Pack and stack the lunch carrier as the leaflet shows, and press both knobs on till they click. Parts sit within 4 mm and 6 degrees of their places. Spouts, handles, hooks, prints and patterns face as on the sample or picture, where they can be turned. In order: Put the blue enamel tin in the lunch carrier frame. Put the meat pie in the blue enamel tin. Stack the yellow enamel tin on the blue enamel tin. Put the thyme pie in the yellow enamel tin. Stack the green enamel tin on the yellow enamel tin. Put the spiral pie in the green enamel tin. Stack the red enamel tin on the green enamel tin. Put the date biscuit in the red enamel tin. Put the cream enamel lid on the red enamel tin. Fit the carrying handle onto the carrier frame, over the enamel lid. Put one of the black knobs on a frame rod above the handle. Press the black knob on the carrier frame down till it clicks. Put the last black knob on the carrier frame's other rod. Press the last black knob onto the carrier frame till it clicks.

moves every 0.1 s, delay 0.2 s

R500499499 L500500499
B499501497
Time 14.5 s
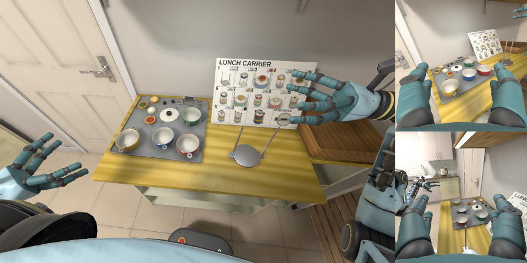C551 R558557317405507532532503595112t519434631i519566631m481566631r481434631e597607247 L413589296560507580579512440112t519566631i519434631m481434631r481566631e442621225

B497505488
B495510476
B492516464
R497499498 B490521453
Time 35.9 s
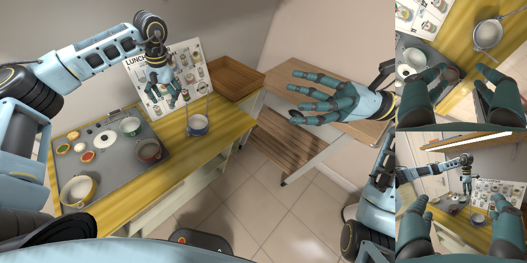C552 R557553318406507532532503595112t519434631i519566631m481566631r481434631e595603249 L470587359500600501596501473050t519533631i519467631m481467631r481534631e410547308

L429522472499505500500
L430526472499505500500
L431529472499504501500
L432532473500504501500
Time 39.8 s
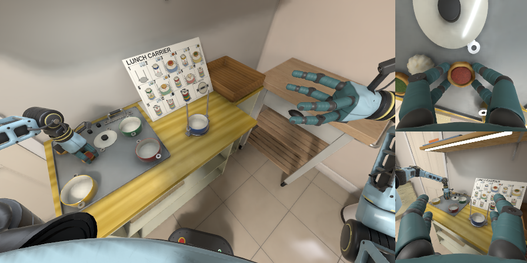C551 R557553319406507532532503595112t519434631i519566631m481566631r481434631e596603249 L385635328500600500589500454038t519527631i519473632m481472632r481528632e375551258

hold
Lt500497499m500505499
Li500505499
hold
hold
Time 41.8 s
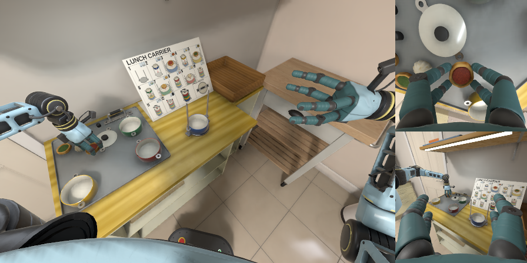C551 R557553319406507532532503595112t519434631i519566631m481566631r481434631e596603249 L396623332500600500590500456034t519525630i519476631m481475631r481525631e375551259

L566460522500495500500
L566460522500495500500
L566460522500495500500e523499552
L566460523500495500500e527496553
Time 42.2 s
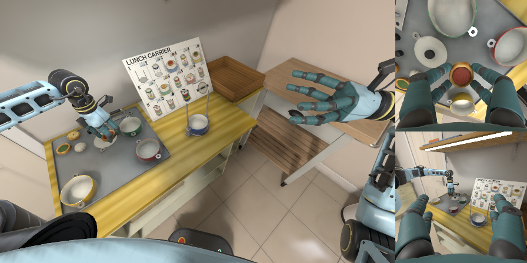C551 R557553319406507532532503595112t519434631i519566631m481566631r481434631e596603249 L416611339500600500592500461033t519525630i519476631m481475631r481525631e378552270

L566460523500495500500e533493554
L566461523500496500500e538491551
L566461522500496499500e542488550
L567463523500495499500
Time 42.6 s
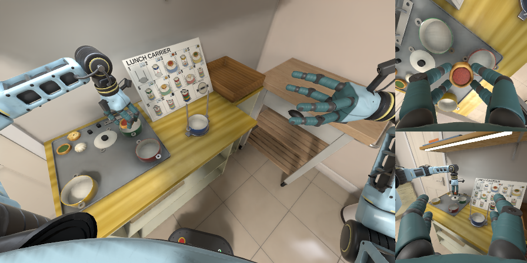C551 R557553319406507532532503595112t519434631i519566631m481566631r481434631e596603249 L435600346499600500594500466033t519525630i519476631m481475631r481525631e385552286

L567465523500495499500i500502500r500497499
L568470523501495500500t500499500m500503499
L569474523501495500500
L571480523501496500500m500504499r500496499
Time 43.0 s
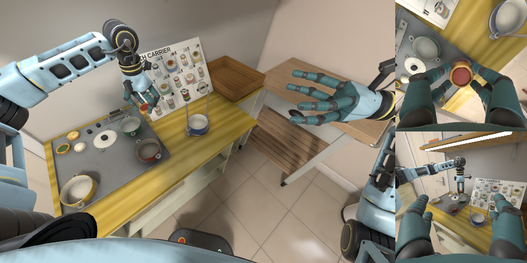C550 R556551318406507533533503594112t519434631i519566631m481566631r481434631e595601248 L455587354500600499595500470033t519525630i519476631m481475631r481525631e397546301

L572484524501496500500
L572490525501496500500t500498500
L570496524501495500500
L563502522
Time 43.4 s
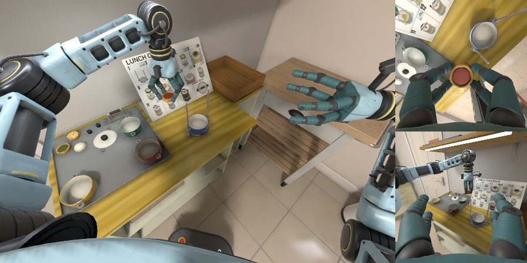C550 R556551318406507533533503594112t519434631i519566631m481566631r481434631e594601248 L476581361500600499597500474032t519525630i519476631m481475630r481525631e416542312

L554507518501496499500i500503499
L540508513
L527507509
L514505505
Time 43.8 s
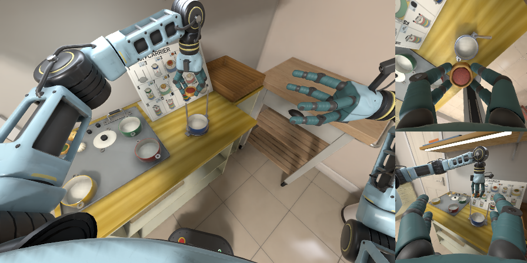C550 R556551318406507533533503594112t519434631i519566631m481566631r481434631e594601248 L495581367499600498598500478032t519524631i519477631m481475630r481525631e438540316

hold
hold
L499500500501500500500
Li500502500
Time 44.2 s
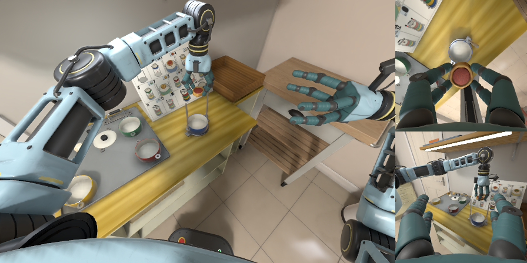C550 R556551318406507533533503594112t519434631i519566631m481566631r481434631e594601248 L501583369500600499598500479031t519524631i519477630m481475630r481525631e447541316

hold
L499500499
L498504499t500499500i500501500m500502500r500497500
L498509499
L497522499501500500500
L496534499
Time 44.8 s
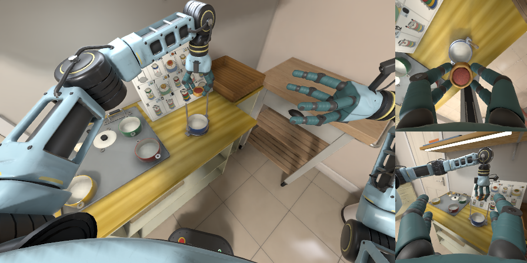C550 R556551318406507533533503594112t519434631i519566631m481566631r481434631e594602248 L501583370500600500598500479031t519524631i519477631m481475630r481525631e447541316

L496547499i500502499
L497555499m500503499
L498560499
L499562498
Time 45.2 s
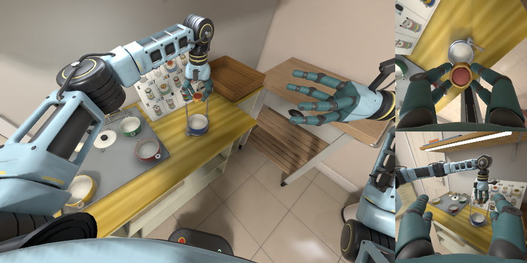C550 R556551318406507533533503594112t519434631i519566631m481566631r481434631e594602248 L500591370500600500598500479032t519524631i519476631m481475631r481525631e445545317

L499562498i500501500
L499561498
L499556498i500502499r500496499
L499549498
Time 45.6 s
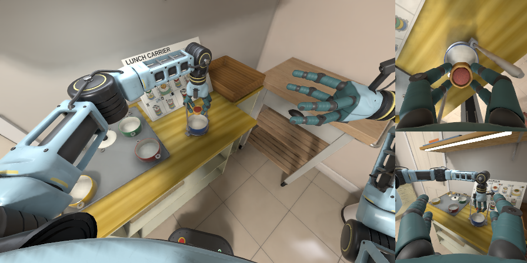C550 R556551318406507533533503594112t519434631i519566631m481566631r481434631e594602248 L500610370500600500598501479031t519524631i519477630m481475630r481525631e444553317

L499536498
L499524499i500501500r500497500
L499513499m500501500r500499500
Lt500501500i500499500m500499500r500501500
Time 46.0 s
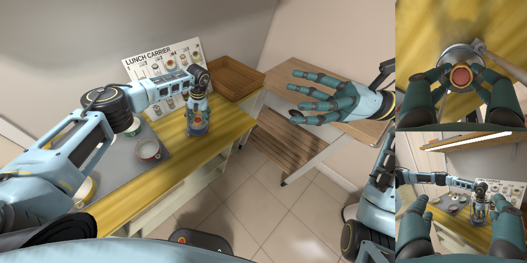C550 R556551318406507533533503594112t519434631i519566631m481566631r481434631e594601248 L500626370500600500598500479031t519524631i519477630m481475630r481525631e446560316

Lt500504500i500497500m500497500r500503500
Li500497500m500497500r500503500
hold
Li500498500m500499500
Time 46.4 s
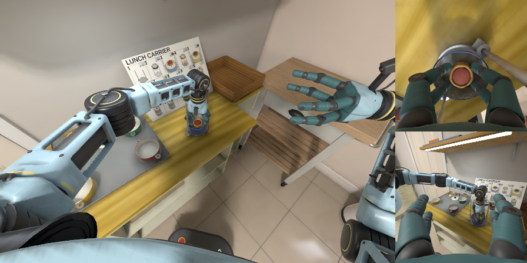C550 R556551318406507533533503594112t519434631i519566631m481566631r481434631e594602248 L500629370500600500598500479034t519525631i519475630m481474631r481526631e446562316

L499498498
L499497499
hold
Lt500501500i500499500m500499500
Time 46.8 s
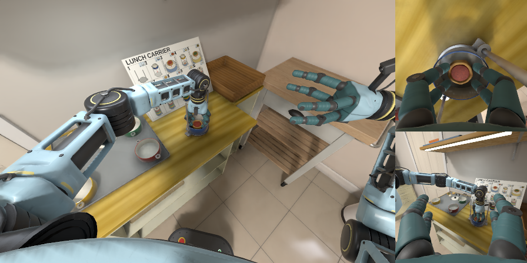C550 R556551318406507533533503594112t519434631i519566631m481566631r481434631e594602248 L500629370500600500598500479039t519528631i519473630m481472631r481528631e446562316

Lr500501500
Li500499501
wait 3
L498499498
hold
L497499498
hold
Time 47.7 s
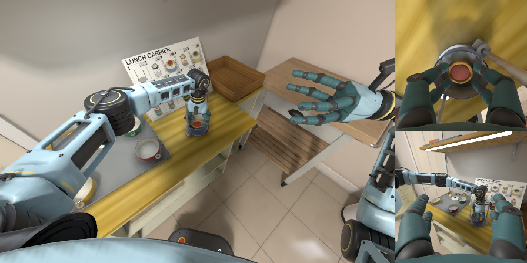C550 R556551318406507533533503594112t519434631i519566631m481566631r481434631e594602248 L500629370500600500598500479041t519529631i519471631m481472631r481529631e446562316

hold
hold
L499496499i500499500
L499490499
L499477499
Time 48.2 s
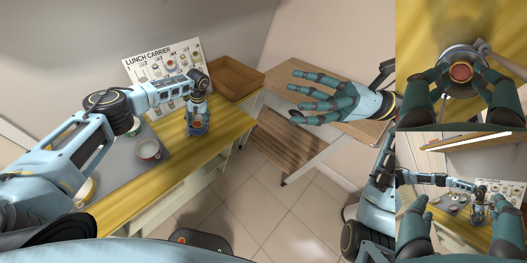C550 R556551318406507533533503594112t519434631i519566631m481566631r481434631e594602248 L499629370500600500598500479041t519529631i519472631m481472631r481529631e446562316

L499464499t500506501i500494500m500493501r500506500
L499447499t500518501i500482500m500482501r500518500
L499435498t500529500i500471500m500471500r500529500
L498427498t500524500i500472500m500472500r500528500
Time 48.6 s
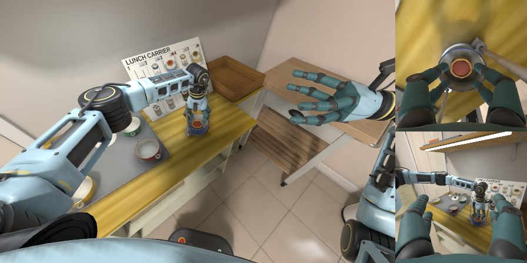C550 R556551318406507533533503594112t519434631i519566631m481566631r481434631e594601248 L499622370500600501598500479048t519532631i519468631m481468631r481532631e445559316

L495426496t500516499m500481499
L490430492t500507499i500491499r500509499
L484437487
L476447481499499500500
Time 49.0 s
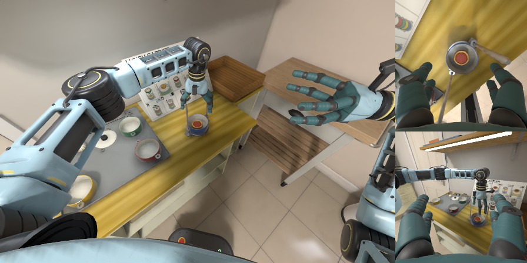C550 R556551318406507533533503594112t519434631i519566631m481566631r481434631e594602248 L499601370500600501598500479105t519560632i519439632m481439632r481561632e443550317

L469457476499498500500
L460468470499497500500
L453478465499497500500
L446490460499497500500
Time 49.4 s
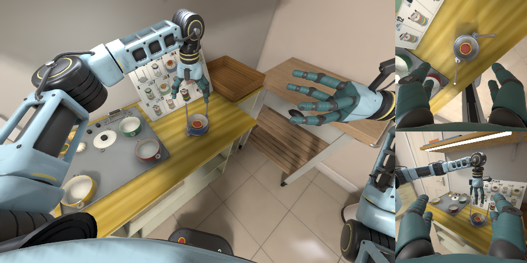C550 R556551318406507533533503594112t519434631i519566631m481566631r481434631e594602248 L492585364500600501598500480109t519562631i519438631m481438631r481562631e435543316

L441500455499497500500
L439509453499497500500
L438515451499496501500
L438519451
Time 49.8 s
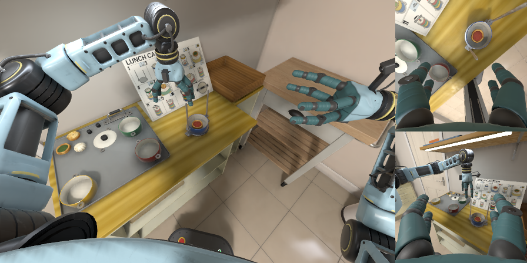C550 R556551318406507533533503594112t519434631i519566631m481566631r481434631e594602248 L477581353501600501599500483109t519562631i519438631m481438631r481562631e417543312

L438522452498496501500
L439526452498496500500
L439528452498496500500
L439530452
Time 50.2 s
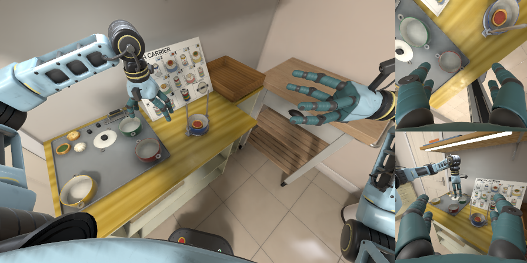C550 R556551318406507533533503594112t519434631i519566631m481566631r481434631e594601248 L458587340500600501599500487109t519562631i519438631m481438631r481562631e397546301

L439530452499497500500
L440530452499497501500
L440530452499496501500
L441530452499496501500
